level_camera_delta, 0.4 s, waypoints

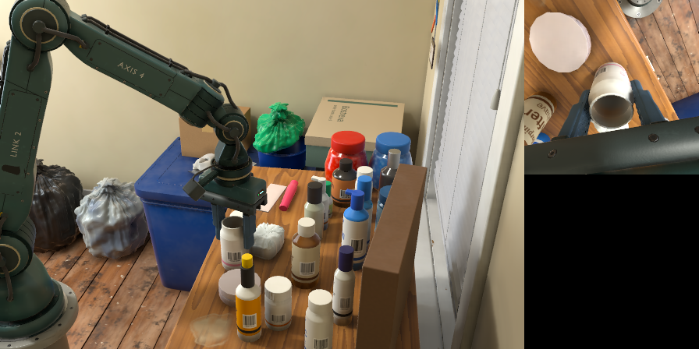R -57 593 852, 0 100 0, -86 0 51, 49. Camera 656, -1 48 88, 100 1 0

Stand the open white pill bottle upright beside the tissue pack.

R500502500500500500527
